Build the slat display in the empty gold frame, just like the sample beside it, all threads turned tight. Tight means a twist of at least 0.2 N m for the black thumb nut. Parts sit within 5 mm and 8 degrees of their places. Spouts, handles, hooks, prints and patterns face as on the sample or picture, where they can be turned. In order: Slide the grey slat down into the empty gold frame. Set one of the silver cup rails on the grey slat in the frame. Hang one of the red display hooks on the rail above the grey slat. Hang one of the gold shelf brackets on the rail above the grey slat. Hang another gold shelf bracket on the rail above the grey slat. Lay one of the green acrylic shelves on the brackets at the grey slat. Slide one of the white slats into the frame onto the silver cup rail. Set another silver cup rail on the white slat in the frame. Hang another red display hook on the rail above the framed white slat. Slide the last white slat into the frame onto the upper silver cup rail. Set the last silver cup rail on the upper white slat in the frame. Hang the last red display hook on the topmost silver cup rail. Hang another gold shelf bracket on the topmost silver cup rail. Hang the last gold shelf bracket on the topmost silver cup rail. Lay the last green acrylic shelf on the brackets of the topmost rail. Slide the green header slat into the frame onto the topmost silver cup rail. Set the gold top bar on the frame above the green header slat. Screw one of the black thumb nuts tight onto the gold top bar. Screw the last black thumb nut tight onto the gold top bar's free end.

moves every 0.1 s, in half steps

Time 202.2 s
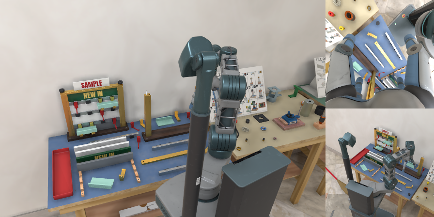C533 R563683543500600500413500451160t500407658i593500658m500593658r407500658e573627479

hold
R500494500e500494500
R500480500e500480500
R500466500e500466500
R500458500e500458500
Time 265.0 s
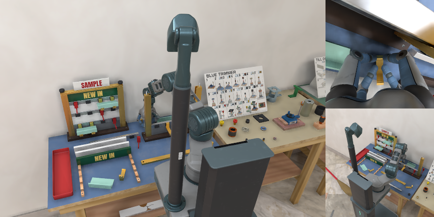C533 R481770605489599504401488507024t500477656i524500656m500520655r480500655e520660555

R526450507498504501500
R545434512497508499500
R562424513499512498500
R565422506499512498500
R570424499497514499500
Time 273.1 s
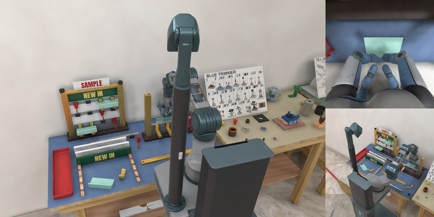C533 R514761628495599516411488544026t500478657i522500657m500523657r478500657e537658560

R499542503
R501534502
R500524500
R500512500
hold
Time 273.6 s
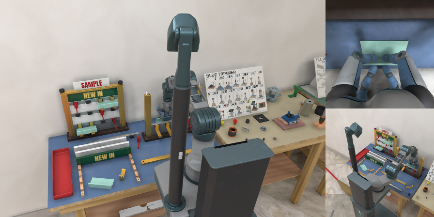C533 R514769628495599516411488544025t500478657i522500657m500523657r478500657e536663562

Rt500504500i496500500m500495500r505500500
hold
Rt500504500i496500500
Rt500504500i496500500m500495500r505500500
Rt500499500i496500500m500495500r505500500
Ri496500500m500495500r505500500
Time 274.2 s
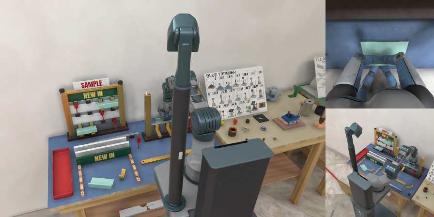C533 R514769628495599516411488544014t500483657i517500657m500517658r484500658e536663562

Rt500501500i499500500m500499500r501500500
Rt500507498i492500496m500491495r509500495
Rt500513495i484500491m500483490r517500490
Rt500515492i478500487m500478486r523500486
Rr521500487
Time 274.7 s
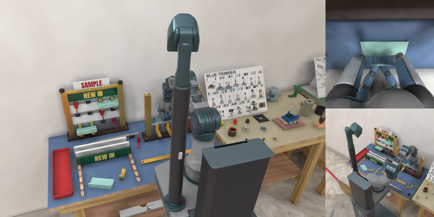C533 R514769628495599516411488544009t500486656i515500656m500514657r486500657e536663562

Rt500512493i480500488m500480488
hold
hold
R501486497
R500468493500504500500
R498448478498518501500
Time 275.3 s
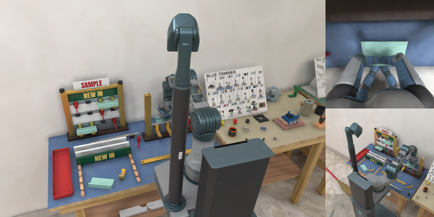C533 R514765627495599516412488546008t500486656i514500656m500513656r487500656e537660561

R495430463496532505500e509438466
R491412449494542506500e512426452
R492400439493548507500
R490396435493550507500
R492396434492552505500
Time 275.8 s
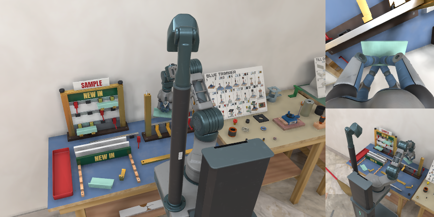C533 R512740612495599514439486578008t500486656i514500656m500513656r487500656e539641548

R495396432492556505500
R497398431490562506500
R504408431490570506500
R512424436489576505500i480501488
R520452445489578505500i480501488m500481489r519501489
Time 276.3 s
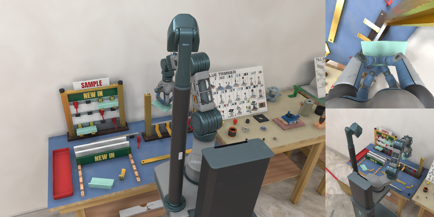C533 R513717595497600509497491600008t500486656i514500656m500513656r487500656e544625530

R528478454489580505500
R532506461490580504500
R535522466491580501500
R534532460491578501500
R530532450491578501500e517494482
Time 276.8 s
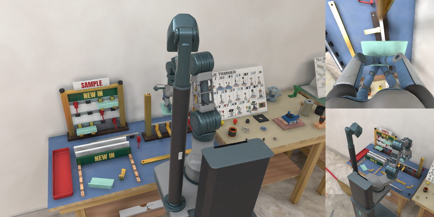C533 R522721584499600503565499576008t500486656i514500656m500513656r487500656e547622523

R522532434493580500500
R514532425494580499500
R498540428493580497500
R484550441493578497500
R472562463495576496500
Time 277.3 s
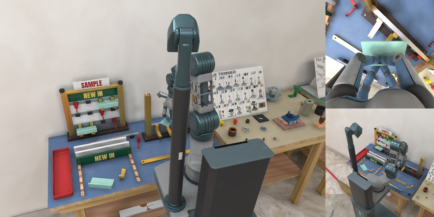C533 R523730567501600498598500520008t500486656i514500656m500513656r487500656e547620518

R462568481495574496500
R460566497495566496500
R464560506497554495500
R470548509498542497500t500512493i480501488r519501489
R476538510499532498500i480501488r519501489
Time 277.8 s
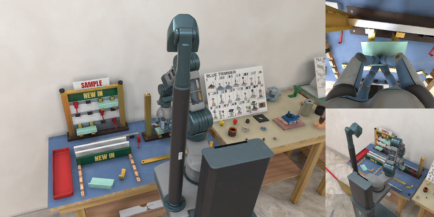C533 R513748566502600493593495463008t500486656i514500656m500513656r487500656e533626530

R484524508500520500500i480501488r519501489
R489514505502512499500i480501488r519501489
Ri480501488r519501489
R498502501500502500500i480501488r519501489
Ri480501488m501482489r518502489
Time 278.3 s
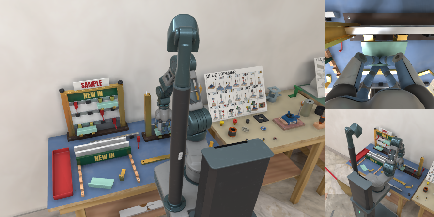C533 R511751567502600493589495455008t500486656i514500656m500513656r487500656e529628533

Ri480502488m501482489r518502489
Ri480502488m501482489r518502489
Ri480502488m501482489r518502489
Ri480502488m501482489r518502489
Ri480502487m501482489r518502489
Ri480502487m501482489r518502489
R498502504504500500500i480502488m501482490r518502490
R497504507509498499500i480502488m501482490r518502490
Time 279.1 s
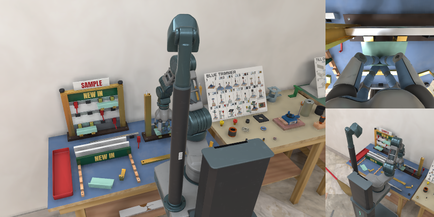C533 R510751568502600494589495455008t500486656i514500656m500513656r487500656e529628533

R495508508509498499500t500513493i480502488m501482490r518502490
R497510507507500500500i480502488m501482489r518502489
R498512504i480502488m501482489r518502489
R500512500503500501500i480502488m501482489r518502489
R501510497i480502488m501482490r518502490
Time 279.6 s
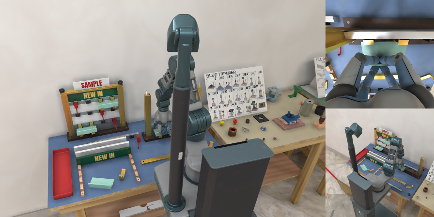C533 R510754569502600499590497456008t500486656i514500656m500513656r487500656e527629534

R502508496i480502488m501482490r518502490
Ri480502488m501482490r518502490
Ri480502488m501482490r518502490
Ri480502488m501482489r518502490
Ri480502488m501482489r518502490
Rt500510495i485502492m501486493r514502493
Rt500503499i495501498m500495498r505501498
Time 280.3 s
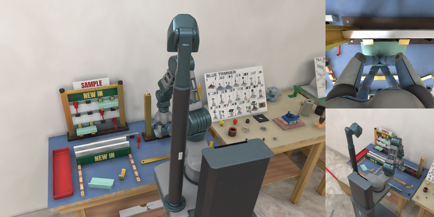C533 R510755569502600500590498456009t500486656i514500656m500514656r486500657e527629534

Rt500499500i501500500m500501500r499500500
Rt500497500i503500500m500503500r497500500
Rt500496499i504500499m500504499r496500499
hold
Rm500503500r497500500
Ri501500500m500503500r497500500
Rt500498501i502500501m500503501r497500501
Rr497500501
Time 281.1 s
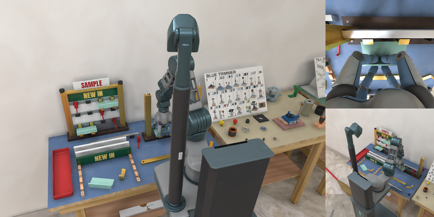C533 R510755569502600499590498456021t500480656i520500656m500520656r480500657e527629534

Rt500498502m500502501
Rt500498501i502500501
hold
R500498500t500498501
R499486498
R502472496500496500500
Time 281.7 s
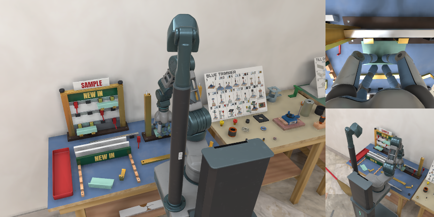C533 R510753568502600499590498456025t500478658i522500657m500521657r479500657e528628533

R514468484500486500500
R524470471498472501500t500495499i506500500m500507500r494500500
R528472454498450501500t500494499i507500500r493500500
R525474442498434501500t500495500
R506474437497424499500e535480450
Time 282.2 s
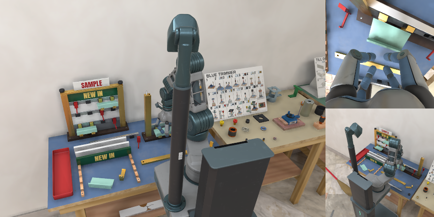C533 R516745557502600500600498496036t500472657i528500657m500528657r473500657e536622522

R482472441497420499500e531486455
R453468447498420501500e522492463
R430466452498420501500e505496473
R410466458497420499500
R397470463497420499500
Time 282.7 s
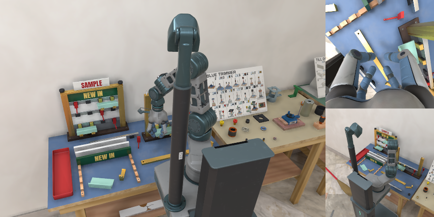C533 R499736544502600500575498566037t500472658i528500657m500528657r472500657e539620513

R389476470497420502500
R388482476497420502500
R389490485498420501500
R386498491499420503500
R385508497499420503500
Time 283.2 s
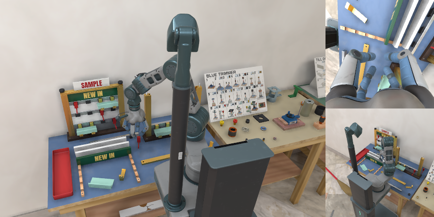C533 R468733540501600499511501599037t500472658i528500657m500528657r472500657e521623514

R384516504499420503500
R385522508501420502500
R386528510501420502500
R394532508501422502500
R403536504499426503500
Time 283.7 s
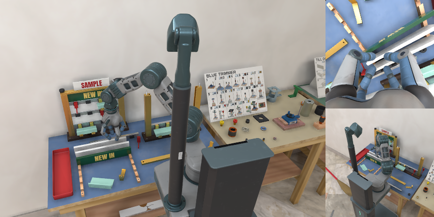C533 R441739541501600499447501585037t500472658i528500657m500528657r472500657e496635518

R420538501499436503500
R435536498502444503500
R450532496502456503500
R465528496501466502500
R479520497501478502500
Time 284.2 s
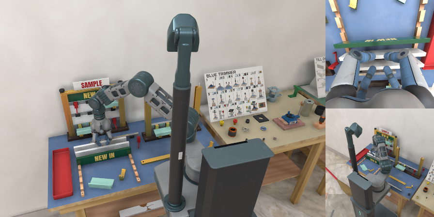C533 R425748541501600499413501550037t500472658i528500657m500528657r472500657e482646519

R489512497501488502500
R496504498501494502500
R499502498
R500500500500498500500
hold
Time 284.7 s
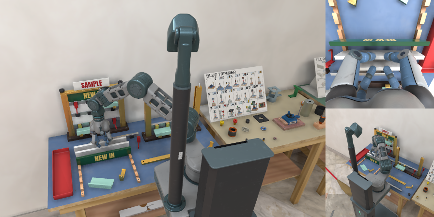C533 R423750540500600500410500544037t500472658i528500657m500528657r472500657e481647518

hold
hold
R500516500
R500530500
R500540500
R500542500
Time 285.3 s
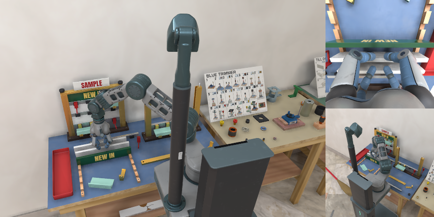C533 R423755540500600500410500544037t500472658i528500657m500528657r472500657e479650519

R501536502
R501524502
R500510500
hold
hold
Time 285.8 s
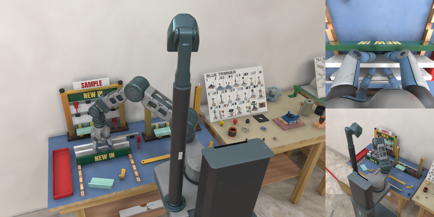C533 R423761540500600500410500544037t500472658i528500657m500528657r472500657e477653520

Rt500512500i489500500m500489500r511500500
hold
Rt500511500i488500500m500489500r511500500
Rt500506496i491500495m500490495r509500495
Rt500515490i477500486m500476485r524500485
